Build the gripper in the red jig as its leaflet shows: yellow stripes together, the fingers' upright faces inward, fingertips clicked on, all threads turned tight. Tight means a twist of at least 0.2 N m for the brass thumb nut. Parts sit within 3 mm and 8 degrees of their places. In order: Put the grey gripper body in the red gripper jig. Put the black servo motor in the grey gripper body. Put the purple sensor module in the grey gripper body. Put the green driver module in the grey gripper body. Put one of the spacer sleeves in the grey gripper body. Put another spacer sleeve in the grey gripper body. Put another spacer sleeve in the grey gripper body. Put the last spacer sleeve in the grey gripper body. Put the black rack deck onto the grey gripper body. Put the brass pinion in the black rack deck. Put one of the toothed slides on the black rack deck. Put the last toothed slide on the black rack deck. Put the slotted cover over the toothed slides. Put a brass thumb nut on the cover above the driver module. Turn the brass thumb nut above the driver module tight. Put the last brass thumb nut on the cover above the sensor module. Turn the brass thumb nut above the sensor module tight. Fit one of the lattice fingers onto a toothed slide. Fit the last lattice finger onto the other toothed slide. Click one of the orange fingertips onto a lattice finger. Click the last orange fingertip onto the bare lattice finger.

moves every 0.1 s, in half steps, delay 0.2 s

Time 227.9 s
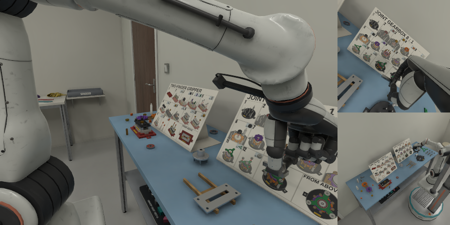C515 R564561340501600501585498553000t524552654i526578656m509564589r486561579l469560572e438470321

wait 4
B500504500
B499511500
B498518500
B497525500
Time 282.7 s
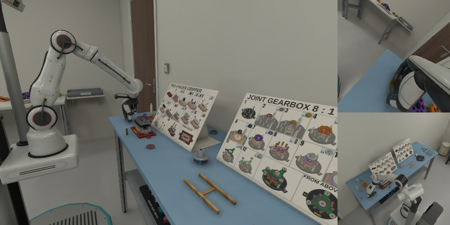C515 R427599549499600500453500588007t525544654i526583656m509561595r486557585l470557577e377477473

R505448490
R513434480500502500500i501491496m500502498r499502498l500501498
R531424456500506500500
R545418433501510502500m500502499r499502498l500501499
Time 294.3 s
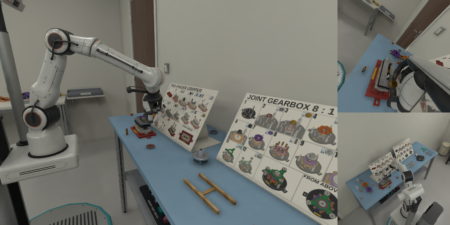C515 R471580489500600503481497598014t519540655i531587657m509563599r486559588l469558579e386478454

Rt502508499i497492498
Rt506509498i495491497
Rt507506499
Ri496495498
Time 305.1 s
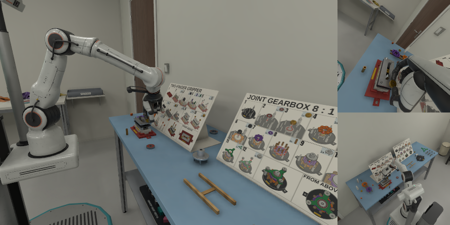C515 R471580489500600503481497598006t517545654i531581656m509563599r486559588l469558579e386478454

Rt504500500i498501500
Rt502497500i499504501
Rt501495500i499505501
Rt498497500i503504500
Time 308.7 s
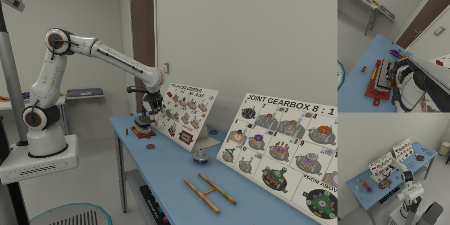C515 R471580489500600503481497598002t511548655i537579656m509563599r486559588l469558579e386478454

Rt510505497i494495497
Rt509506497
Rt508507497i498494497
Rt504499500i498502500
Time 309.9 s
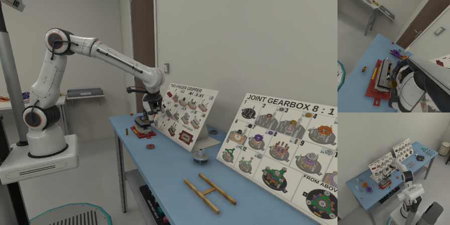C515 R471580489500600503481497598012t515541654i535586657m509563599r486559588l469558579e386478454

Rt506509498i495490497
Rt507507499i495493498
Rt506505499i495494498
Rt507504498i495495497
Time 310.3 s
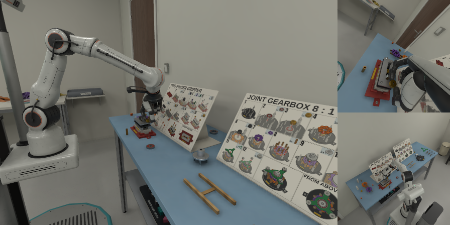C515 R471580489500600503481497598001t511549654i539578656m509563599r486559588l469558579e386478454

Rt508504498i495495497
Rt509504498i494495497
Rt510505498i494496497
Rt510505497i494495496
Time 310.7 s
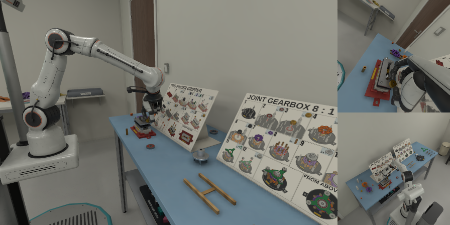C515 R471580489500600503481497598003t513547654i535580657m509563599r486559588l469558579e386478455

Rt510506497
Rt509507497i498494497
Rt505499500i498501500
Rt503497500i499504500
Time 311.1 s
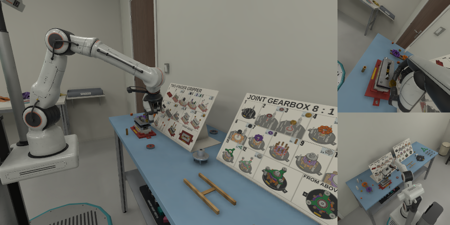C515 R471580489500600503481497598007t521544655i527582656m509563599r486559588l469558579e386478454

Rt501495500i499506500
Rt499497499i502504500
Rt493500500i507500500
Rt488503500i512497500
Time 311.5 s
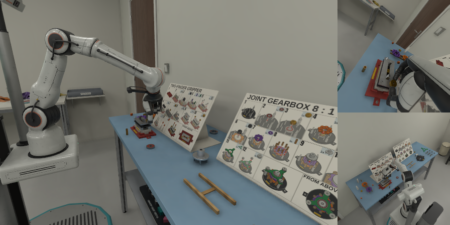C515 R471580489500600503481497598013t524540655i526586656m509563599r486559588l469558579e386479454

Rt487506500i512494500
Rt492506500i507494500
Rt499507499i500493499
Rt505509499i496492498
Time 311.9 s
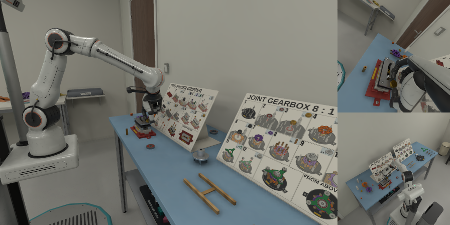C515 R471580489500600503481497598008t510543654i539583656m509563599r486559588l469558579e386478454

Rt506509498i494491497
Rt507506499i496494498
Ri496494497
Rt508504498i495495497
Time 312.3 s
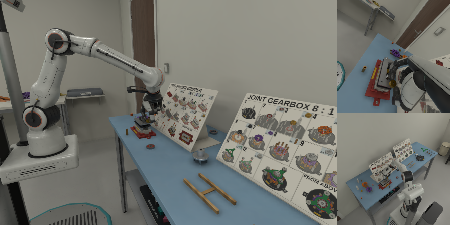C515 R471580489500600503481497598001t510549654i538579657m509563599r486559588l469558579e386478454

Rt509504497i494495496
Rt510504497i494496496
Rt511505497i495495496
Rt510506497i495495497
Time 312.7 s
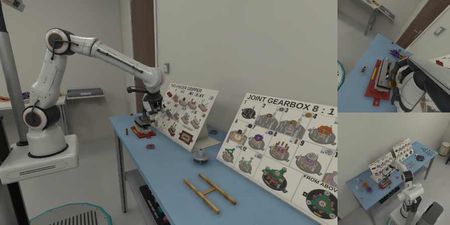C515 R471580489500600503481497598004t514546655i533581657m509563599r486559588l469558579e386478455

Rt509506497i496494497
hold
Rt503498500i499502500
Rt502496500i500506500
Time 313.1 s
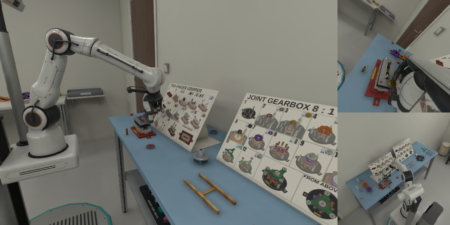C515 R471580489500600503481497598007t521544654i527582656m509563599r486559588l469558579e386478454

Rt501496500
Rt496498500i505503500
Rt489502500i510498500
Rt486505500i513495500
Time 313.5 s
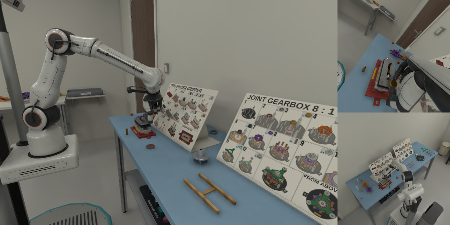C515 R471581489500600503481497598014t524540654i526587656m509563599r486559588l469558579e386478454

Rt489506500i509494500
Rt496507500i503494500
R498500499t503508499i497492498
Rt506509498i494491497
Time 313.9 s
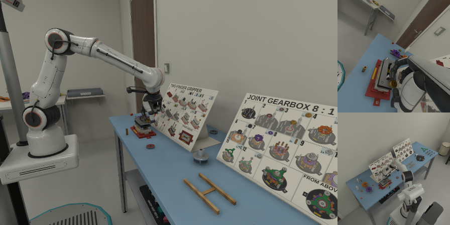C515 R471580489500600503481497598007t509545654i540583656m509563599r486559588l469558579e386478454

Rt507506499
hold
Rt508504498i496495497
Rt509504498i495495497
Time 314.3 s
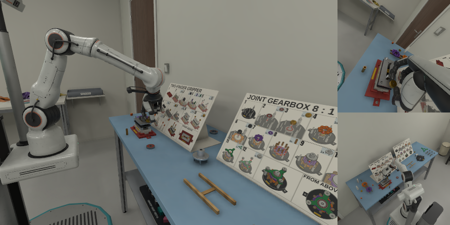C515 R471580489500600503481497598001t510549654i537579656m509563599r486559588l469558579e386478454

Rt510504498i494495497
Rt510504497i494495497
Rt510505497i495495497
Rt510506497i496495497
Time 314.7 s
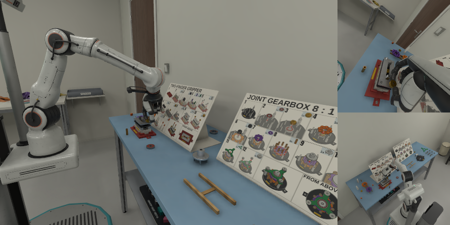C515 R471580489500600503481497598004t514546655i533581657m509563599r486559588l469558579e386478455

hold
Rt504499500i498502500
Rt502497500i499504500
Rt502495500i500505500
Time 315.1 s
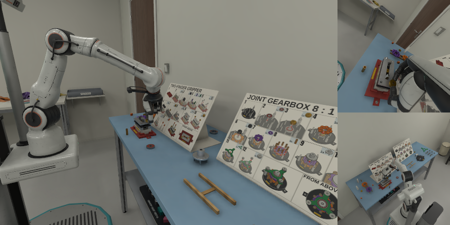C515 R471580489500600503481497598007t521544655i526582656m509563599r486559588l469558579e386478454

Rt498497500i503503500
Rt492500500i508500500
Rt487504500i512497500
Rt488506500i512495500
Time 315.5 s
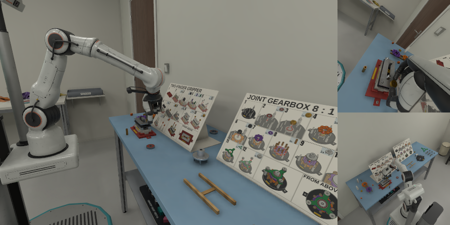C515 R471581489500600503481497598015t522539655i528587656m509563599r486559588l469558579e386478454

Rt494507499i506494499
Rt501508499i500492499
Rt505509498i495491497
Rt506508498i494491497
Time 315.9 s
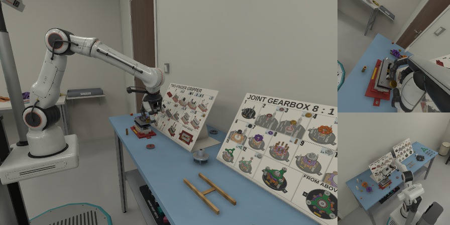C515 R471580489500600503481497598007t509545655i541583656m509563599r486559588l469558579e386478454

Rt506505499i495494498
Rt507504498i495495497
Rt508504498i495495497
Rt510504498i495496497
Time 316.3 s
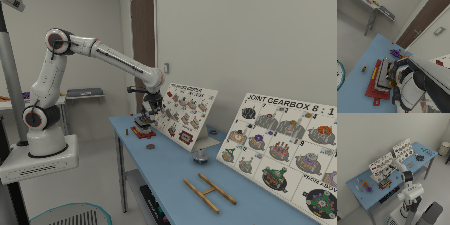C515 R471581489500600503481497598001t510549654i537578656m509563599r486559588l469558579e386478454

Rt510504498i495496497
Rt510505497i494495496
Rt510506497i495495497
Rt509507497
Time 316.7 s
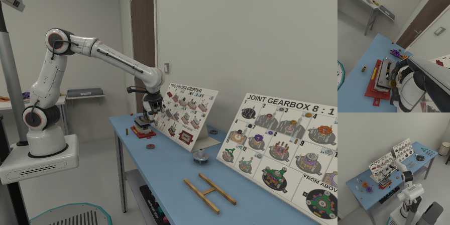C515 R471580489500600503481497598006t516545655i532581657m509563599r486559588l469558579e386478454

Ri499495497
Rt503498499i499503500
Rt502495499i499506500
Rt500496500i501505501
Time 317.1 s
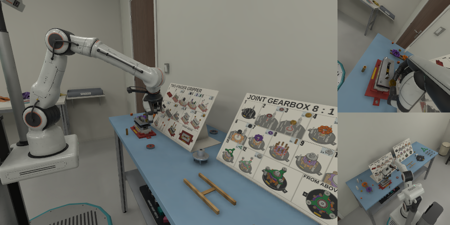C515 R471580489500600503481497598007t523544655i526582656m509563599r486559588l469558579e386479454

Rt494499500i505502500
Rt489502500i511498500
Rt486505500i512495500
Rt491506500i509494500
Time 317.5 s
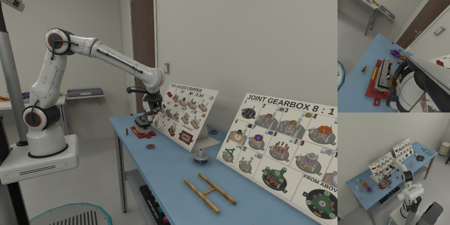C515 R471581489500600503481497598014t522540654i528587656m509563599r486559588l469558579e386478454

Rt497507500i502493499
Rt504509499i497491498
Rt506509498i494491497
Rt507506499
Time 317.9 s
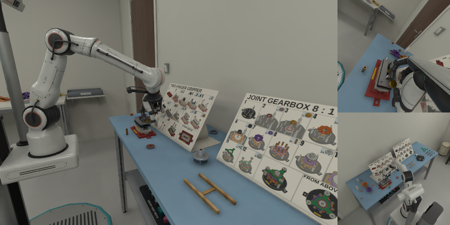C515 R471581489500600503481497598003t509547654i540580656m509563599r486559588l469558579e386478455

hold
Rt508504498i495495497
Rt509504498i494495497
Rt510504497i494496496
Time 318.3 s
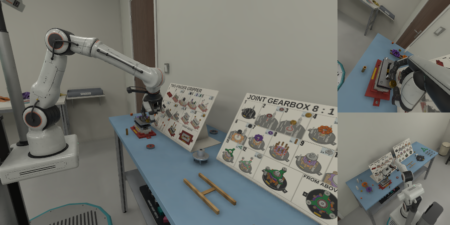C515 R471580489500600503481497598001t511549655i537579657m509563599r486559588l469558579e386478454

Rt510505497i494495496
Rt510505497i495495497
Rt509506497i496495497
Rt508507497
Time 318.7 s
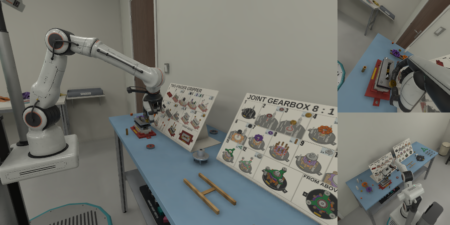C515 R471580489500600503481497598006t516545655i531581656m509563599r486559588l469558579e386478455

Rt504499500i498502500
Rt502496500i499505500
Rt501495500i500505500
Rt497498500i504503500
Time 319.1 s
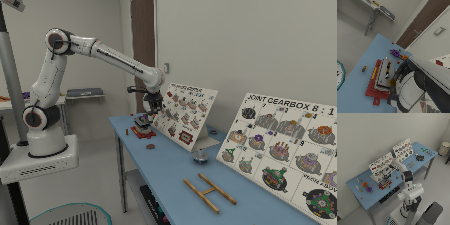C515 R471580489500600503481497598008t523543654i526582656m509563599r486559588l469558579e386479454

Rt491501500i509499500
Rt487505500i513496500
Rt488506500i511494500
Rt495506500i505494500
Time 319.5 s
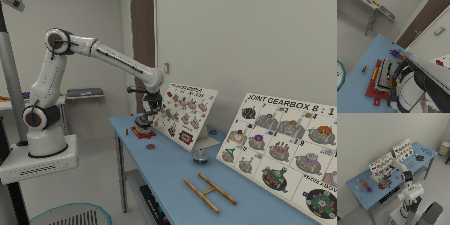C515 R471581489500600503481497598014t519540655i530587656m509563599r486559588l469558579e386478454

Rt502508499i498492499
Rt506509498i494491497
Rt507507498
Ri496494497
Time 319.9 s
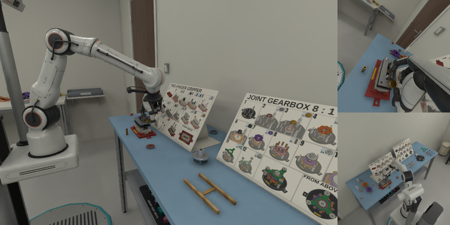C515 R471581489500600503481497598003t510547654i540580656m509563599r486559588l469558579e386478455

Rt507504498i496495497
Rt508504498i495495497
Rt509504498i494496497
Rt510504498i494496497
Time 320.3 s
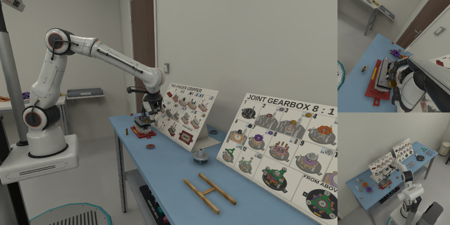C515 R471581489500600503481497598001t511548654i537579656m509563599r486559588l469558579e386478454

Rt510505497i494495496
Rt510506497i495495497
Rt509507497
Rt505500499i498501500
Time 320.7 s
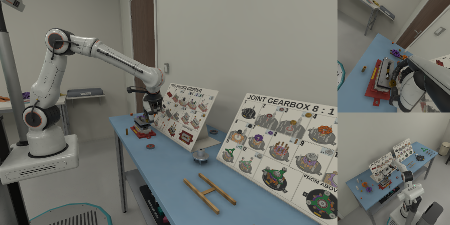C515 R471580489500600503481497598006t518545655i530582656m509563599r486559588l469558579e386478454

Rt502497499i499504500
Rt501495500i499506500
Rt499497500i502504500
Rt493500500i507500500
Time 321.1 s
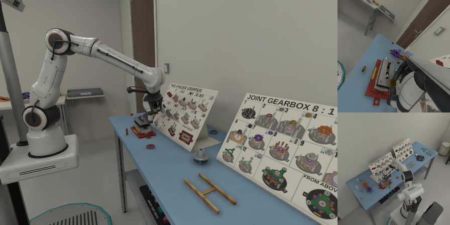C515 R471580489500600503481497598010t523542654i526584656m509563599r486559588l469558579e386479454

Rt488503500i512497500
Rt487506500i512494500
Rt492506500i507494500
Rt499507499i501493499
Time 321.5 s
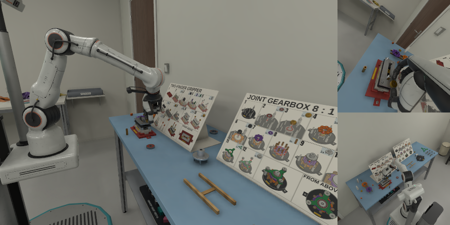C515 R471581489500600503481497598012t514541654i536586656m509563599r486559588l469558579e386478454

Rt505509499i496491498
Rt506509498i494491497
Rt506506499i495494498
Rt507505498
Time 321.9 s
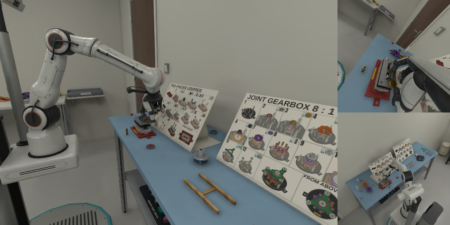C515 R471581489500600503481497598002t510548654i539579656m509563599r486559588l469558579e386478455

Rt508504498i495495497
Rt510504498
Rt510504497i494496496
Rt510505497i494495496
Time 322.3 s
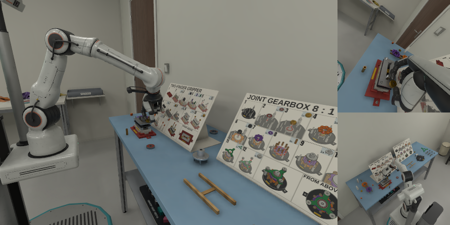C515 R471580489500600503481497598002t511548655i536579657m509563599r486559588l469558579e386478454

Rt510506497i495495496
Rt509506497i496494497
Rt508507497i498494497
Rt503498500i498502500
